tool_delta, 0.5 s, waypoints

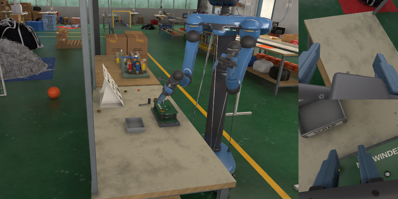R 90 656 1622, -53 85 -1, 0 2 100, 34. L 435 382 1410, -47 54 -70, -88 -25 40, 94. Base. Camera 1621, 1 37 93, 100 -3 0

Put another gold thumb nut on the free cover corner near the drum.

R562679570481493533516 L500501500
